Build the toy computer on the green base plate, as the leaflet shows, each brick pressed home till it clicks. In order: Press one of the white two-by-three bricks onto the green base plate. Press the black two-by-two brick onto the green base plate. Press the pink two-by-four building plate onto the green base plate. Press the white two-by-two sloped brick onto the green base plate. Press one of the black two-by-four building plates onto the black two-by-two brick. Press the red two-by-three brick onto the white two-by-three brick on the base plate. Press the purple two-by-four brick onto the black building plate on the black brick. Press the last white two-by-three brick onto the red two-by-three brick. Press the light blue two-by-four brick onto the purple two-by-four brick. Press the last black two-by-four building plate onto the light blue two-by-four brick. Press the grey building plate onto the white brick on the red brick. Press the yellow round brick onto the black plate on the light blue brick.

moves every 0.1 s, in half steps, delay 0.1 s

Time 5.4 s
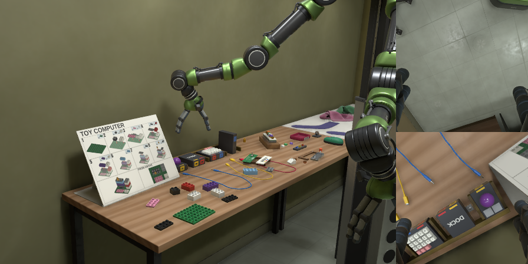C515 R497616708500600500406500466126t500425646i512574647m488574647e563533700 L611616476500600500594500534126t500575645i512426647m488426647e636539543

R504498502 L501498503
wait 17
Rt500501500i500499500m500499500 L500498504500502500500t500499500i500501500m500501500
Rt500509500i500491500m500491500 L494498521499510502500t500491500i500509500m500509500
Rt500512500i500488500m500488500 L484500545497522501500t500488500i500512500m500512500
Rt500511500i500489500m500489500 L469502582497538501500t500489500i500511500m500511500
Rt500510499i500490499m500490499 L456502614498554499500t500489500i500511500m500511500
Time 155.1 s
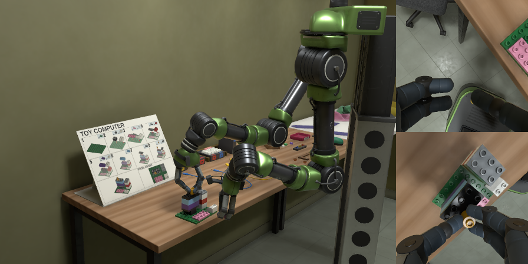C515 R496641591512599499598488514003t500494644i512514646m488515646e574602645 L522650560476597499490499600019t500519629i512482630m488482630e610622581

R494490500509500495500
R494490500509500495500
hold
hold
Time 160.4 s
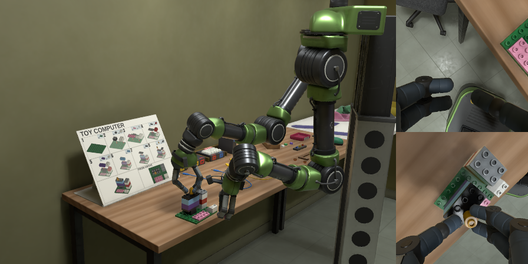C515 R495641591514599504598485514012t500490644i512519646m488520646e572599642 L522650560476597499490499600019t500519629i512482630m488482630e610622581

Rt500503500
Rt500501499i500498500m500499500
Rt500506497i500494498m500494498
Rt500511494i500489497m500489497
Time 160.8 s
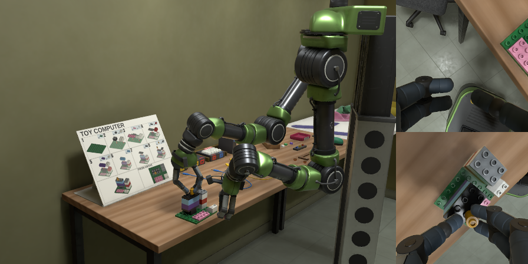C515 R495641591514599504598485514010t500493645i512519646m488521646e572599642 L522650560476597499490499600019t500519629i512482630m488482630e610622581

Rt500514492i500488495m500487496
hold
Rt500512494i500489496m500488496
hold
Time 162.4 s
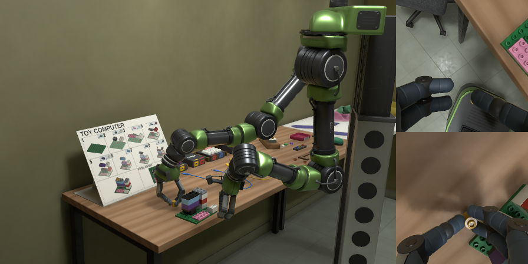C515 R479660603512599502598487514003t500496643i512515646m488518646e564595647 L522650559476597499490499600019t500519629i512482630m488482630e610622581

hold
hold
hold
Rt500506497i500495498m500494498
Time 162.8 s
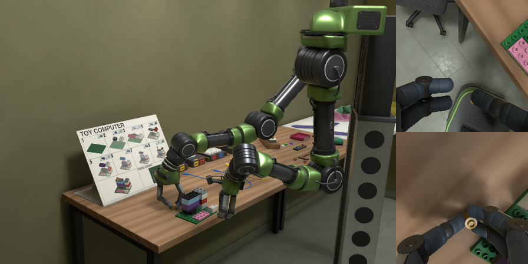C515 R479662603512599501598488514003t500496643i512515646m488518646e564595647 L522650560476597499490499600019t500519629i512482630m488482630e610622581

Rt500501500i500499500m500499500
Rt500498500i500502500m500502500
Rt500497500i500503500m500503500
Rt500496500i500504500m500504500
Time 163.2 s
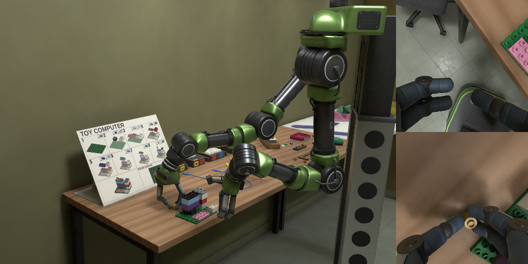C515 R479662603512599501598488514006t500494643i512516646m488519646e564595647 L522650560476597499490499600019t500519629i512482630m488482630e610622581

Rt500497500i500504500
Rm500503500
Rt500492501i500501500m500501500
Rt500491502i500499501m500498501
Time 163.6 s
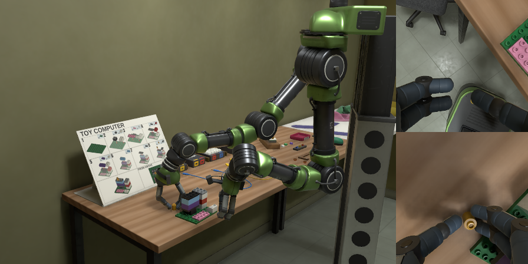C515 R479662603512599501598488514013t500491643i512520646m488523646e564595647 L522650560476597499490499600019t500519629i512482630m488482630e610622581

Rt500491502m500496501
Rt500494501
Rt500495501m500497500
Rt500495501
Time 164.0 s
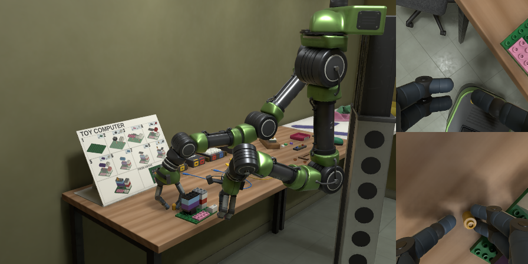C515 R479662603512599501598488514019t500483645i512519647m488520647e564595647 L522650560476597499490499600019t500519629i512482630m488482630e610622581

hold
Rt500496501
Rt500496501
hold
R502498501
R502486501
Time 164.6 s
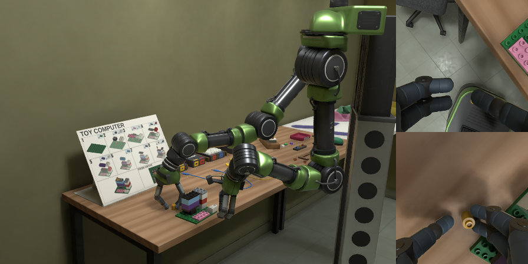C515 R479662603512599501598488514021t500481645i512519647m488519647e564595647 L522650560476597499490499600019t500519629i512482630m488482630e610622581

R502464501t500496502
R506444502t500499501
R512434503t500502500
R514442503
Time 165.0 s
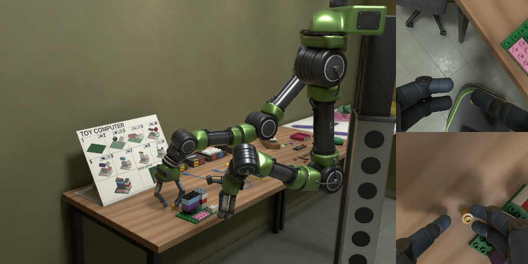C515 R479656603512599501598488514024t500477646i512519647m488519647e565596648 L522650560476597499490499600019t500519629i512482630m488482630e610622581

R510462502
hold
hold
hold
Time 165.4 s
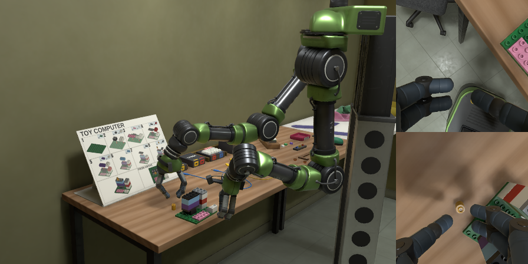C515 R480651603512599501598488514022t500480646i512519647m488519647e566597648 L522650560476597499490499600019t500519629i512482630m488482630e610622581

R503514499
R503528499
R503542499
R503544499
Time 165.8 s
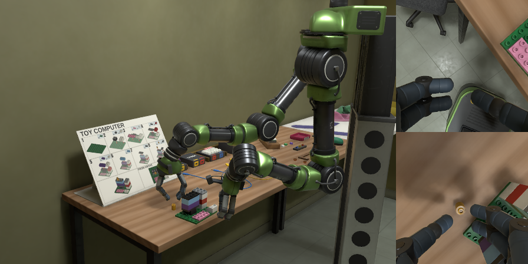C515 R480654603512599501598488514022t500480646i512519647m488519647e566597648 L522650560476597499490499600019t500519629i512482630m488482630e610622581

R502538501
R502528501t500505500i500496500m500496500
R502518501t500506500i500495500m500495500
Rt500506500i500495500m500495500
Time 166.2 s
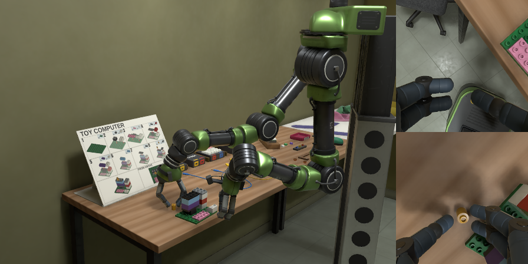C515 R480660603512599501598488514016t500483646i512516647m488517647e566597648 L522650560476597499490499600019t500519629i512482630m488482630e610622581

Rt500506500i500495500m500495500
Rt500506500i500495500m500495500
Rt500506500i500495500m500495500
Rt500500499i500500499m500494500
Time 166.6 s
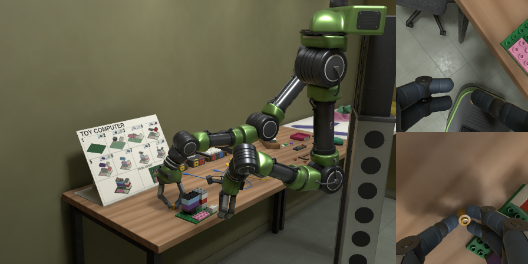C515 R480661603512599501598488514007t500488647i512513647m488512647e566597648 L522650560476597499490499600019t500519629i512482630m488482630e610622581

Rt500505498i500496499m500497499
Rt500511495i500492497m500493497
Rt500515493i500489495m500491495
Rt500512495i500491496m500493496
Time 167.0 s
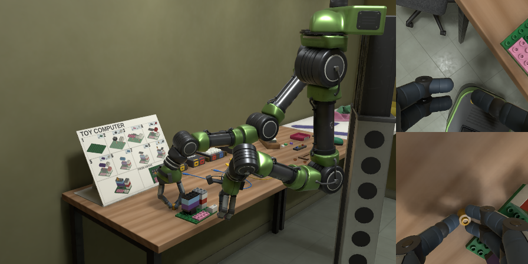C515 R480661603512599501598488514004t500490645i512512647m488510646e566597648 L522650560476597499490499600019t500519629i512482630m488482630e610622581

Ri500489496
Rm500495498
R502488501
R502472501
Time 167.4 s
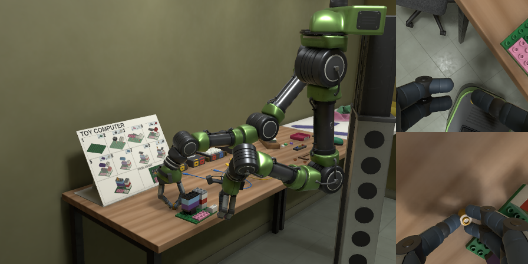C515 R480660603512599501598488514003t500490645i512513647m488510646e566597648 L522650560476597499490499600019t500519629i512482630m488482630e610622581

R504442500
R508412497
R524394484
R548394466
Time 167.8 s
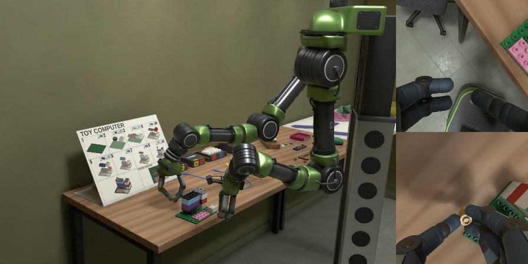C515 R482646601512599501598488514003t500490645i512513647m488510646e566597648 L522650560476597499490499600019t500519629i512482630m488482630e610622581

R570414451t500511495i500487495m500493497
R580444442500500500500t500513494i500486494m500492497
R570474449t500514494i500485494m500491497
R551500465
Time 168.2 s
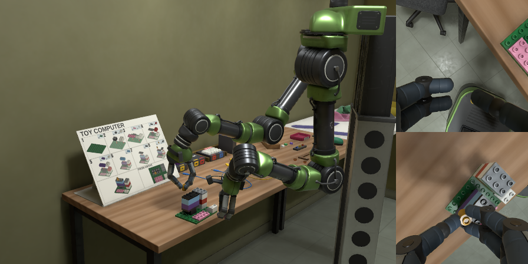C515 R493638593511599501598489514003t500491645i512512647m488509646e572600644 L522650559476597499490499600019t500519629i512482630m488482630e610622581

R529510482
R514510493m500491496
hold
hold
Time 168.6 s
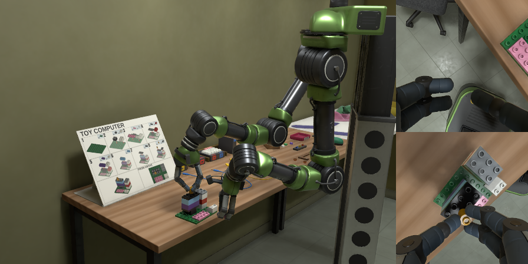C515 R496639591512599501598488514003t500491645i512513647m488509646e574601644 L522650560476597499490499600019t500519629i512482630m488482630e610622581

Rt500512495i500486494m500493497
Rt500509496i500488495m500495498
hold
R501502498502500496500
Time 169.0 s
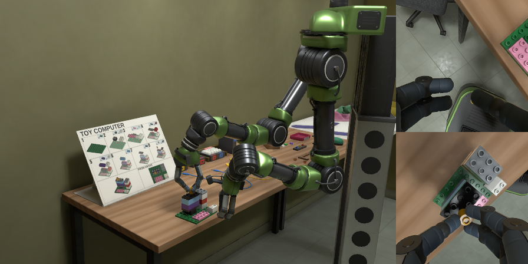C515 R496639591512599501598488514003t500490645i512512647m488509646e574601644 L522650560476597499490499600019t500519629i512482630m488482630e610622581

R499506497504500491500t500510496m500495498
R499508497
R498506499
hold
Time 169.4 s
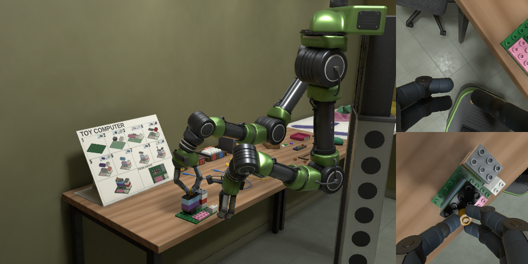C515 R496641590516599503598484514003t500490645i512512647m488509646e572599642 L522650559476597499490499600019t500519629i512482630m488482630e610622581

R500500500
Ri500488495
R504498500
hold
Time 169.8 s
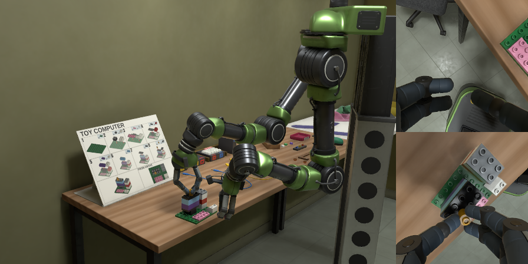C515 R496641590516599503598484514003t500490645i512512647m488509646e572599642 L522650560476597499490499600019t500519629i512482630m488482630e610622581

R506500502
R503500503
hold
R501502503
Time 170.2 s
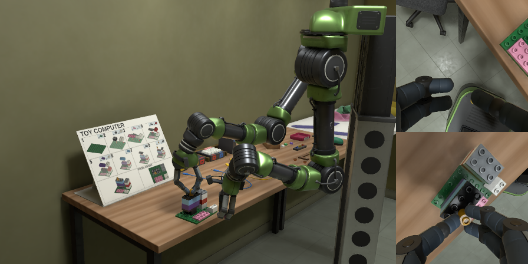C515 R496641590516599503598484514003t500490645i512512647m488509646e572599642 L522650560476597499490499600019t500519629i512482630m488482630e610622581

hold
R502502501
hold
hold
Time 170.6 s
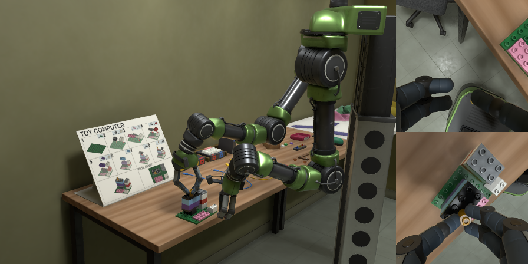C515 R496641590516599503598484514003t500490645i512512647m488509646e572599642 L522650560476597499490499600019t500519629i512482630m488482630e610622581

hold
R503506503
R503512503
R503518503
R504520506t500511495i500487494m500494498
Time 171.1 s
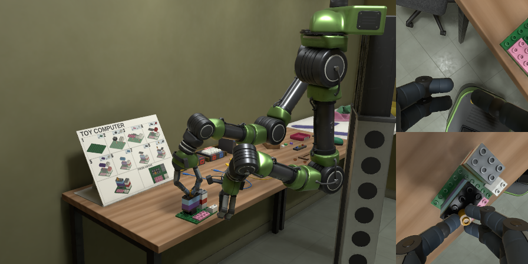C515 R496642590516599503598484514003t500491645i512512647m488509646e572599643 L522650560476597499490499600019t500519629i512482630m488482630e610622581

R504520506t500512495i500485494m500493497
Rt500513494i500484493m500491496
Rm500491497
Rt500514493i500487495m500490496
R504518506i500487496
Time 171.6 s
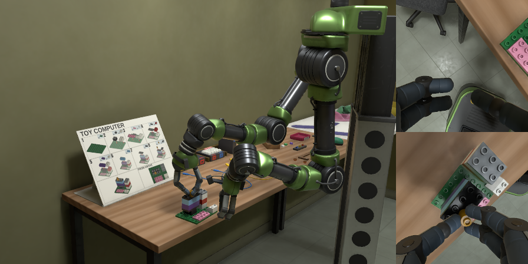C515 R496642590515599503598484514002t500492644i512513646m488510645e572599643 L522650559476597499490499600019t500519629i512482630m488482630e610622581

hold
R504514506t500507497i500493498m500495498
R505508504t500499500i500499500m500499500
R505502504t500498500i500501500m500501500
R503496503t500497500i500502500m500502500
R503494503t500496500i500504500m500504500
Rt500492501i500507500m500508501
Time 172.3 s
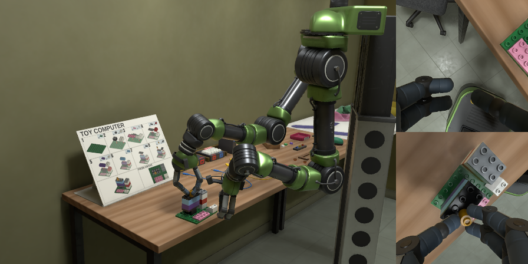C515 R496642590516599503598484514008t500488644i512516647m488511645e572599642 L522650559476597499490499600019t500519629i512482630m488482630e610622581

Rt500492501i500507500m500509501
Rt500493501i500506500m500508501
Rt500494501i500500501m500503501
Ri500497500
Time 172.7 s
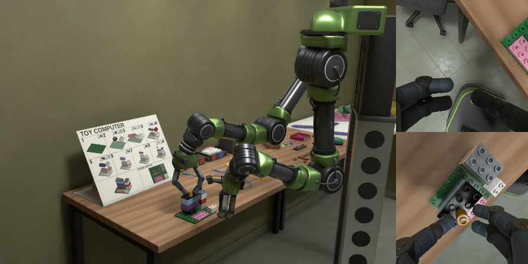C515 R496642590516599503598484514023t500481645i512522647m488520646e572599643 L522650560476597499490499600019t500519629i512482630m488482630e610622581

Rt500496501m500499500
R502498501
R503488508500502500500t500487501i500508500m500508500
R506472517500504500500t500480500i500513500m500513500
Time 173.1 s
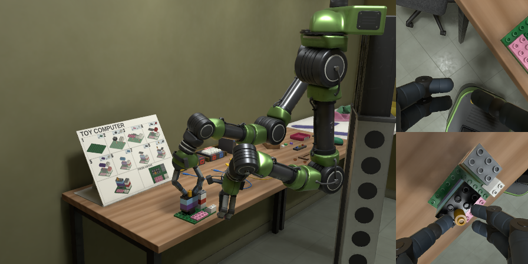C515 R496641590516599503598484514026t500478646i512520647m488520647e572599643 L522650560476597499490499600019t500519629i512482630m488482630e610622581

R510466549500514504500t500482499
R520474594500526506500t500494500m500507500
R528488634500538511500t500502500
R535500659500546511500t500505500
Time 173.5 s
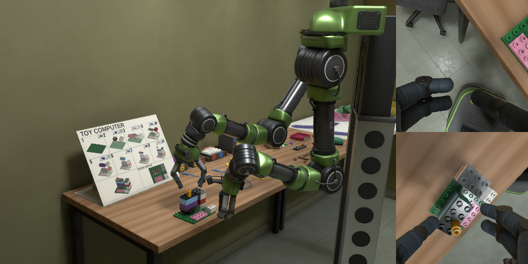C515 R498637602513599501599487502051t500463646i512532647m488532647e576605649 L522650559476597499490499600019t500519629i512482630m488482630e610622581

R536506666502548512500
R536508668502550512500
R535508665504548512500
R535508665504548512500
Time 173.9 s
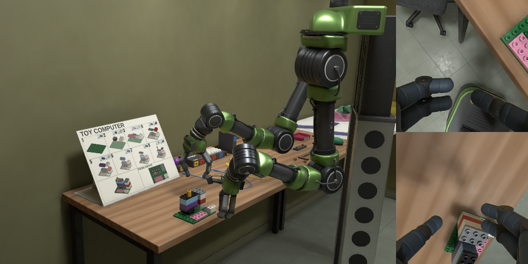C515 R503638629506600498597494475048t500466645i512532647m488532647e587615663 L522650560476597499490499600019t500519629i512482630m488482630e610622581

R531508646504544510500
R527508621503536508500
R519506581505524504500
R511504543
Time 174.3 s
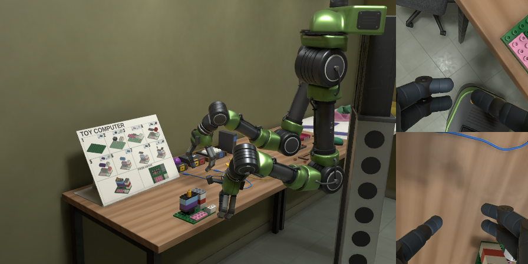C515 R507639651500600499589499454048t500466645i512532647m488532647e596619671 L522650560476597499490499600019t500519629i512482630m488482630e610622581

hold
hold
hold
R502498501
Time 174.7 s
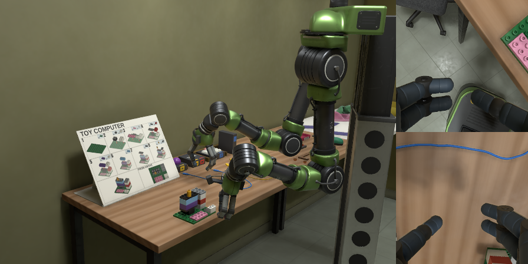C515 R507640653500600500588500452048t500466645i512532647m488532647e596619671 L522650560476597499490499600019t500519629i512482630m488482630e610622581

hold
hold
hold
hold
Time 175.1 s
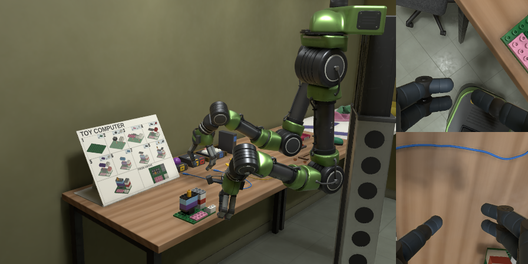C515 R507640653500600500588500452048t500466645i512532647m488532647e596619671 L522650560476597499490499600019t500519629i512482630m488482630e610622581

hold
hold
hold
hold
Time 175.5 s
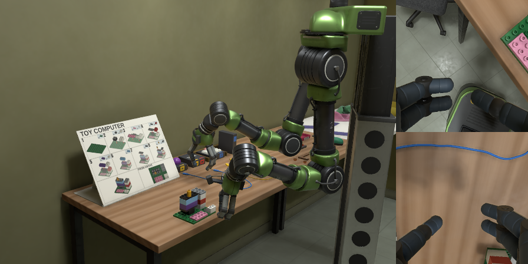C515 R507640653500600500588500452048t500466645i512532647m488532647e596619671 L522650560476597499490499600019t500519629i512482630m488482630e610622581

done
